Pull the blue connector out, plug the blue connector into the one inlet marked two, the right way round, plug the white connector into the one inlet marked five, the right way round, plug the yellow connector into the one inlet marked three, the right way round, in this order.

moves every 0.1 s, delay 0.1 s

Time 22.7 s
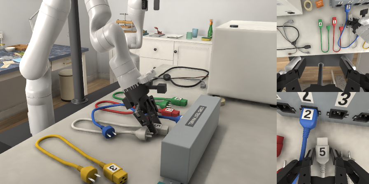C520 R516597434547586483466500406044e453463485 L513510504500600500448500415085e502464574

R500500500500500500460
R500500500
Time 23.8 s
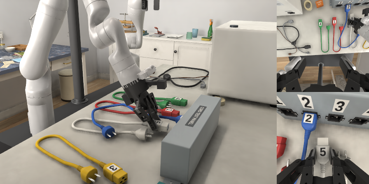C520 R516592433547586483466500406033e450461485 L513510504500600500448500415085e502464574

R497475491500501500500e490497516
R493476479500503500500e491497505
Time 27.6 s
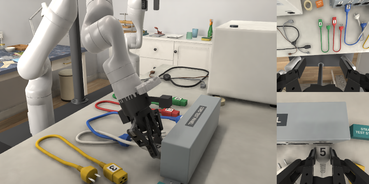C520 R515590391544587477453501412033e467472470 L513510504500600500448500415085e502464574

R513496495
R509496496499499498500
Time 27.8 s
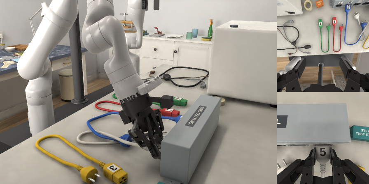C520 R515590391544587477453500412033e468472470 L513510504500600500448500415085e502464574

R505497498
R500499500500499499500
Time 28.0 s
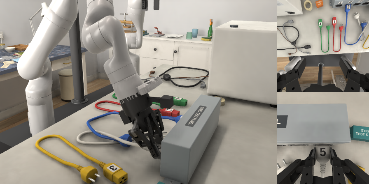C520 R515590391544587477453500412033e468472470 L513510504500600500448500415085e502464574

R498500501500499500500
R497500501
hold
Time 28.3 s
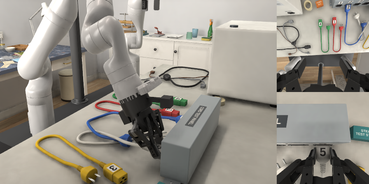C520 R515590391544587477453500412033e467472470 L514510504500600500448500415085e502464574

hold
R500500500500500500500
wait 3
R500500500500500500517
hold
hold
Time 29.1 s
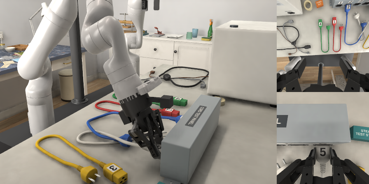C520 R515590391544587477453500412033e467471470 L513510504500600500448500415085e502464574

hold
hold
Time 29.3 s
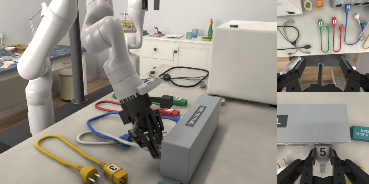C520 R515590391544587477453500412039e467471470 L513510504500600500448500415085e502464574

hold
hold
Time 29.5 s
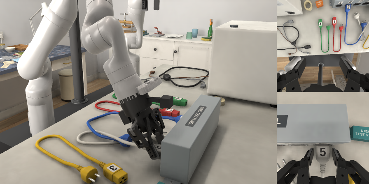C520 R515590391544587477453500412050e467471470 L513510504500600500448500415085e502464574

hold
R497493502
R492486503500500500491
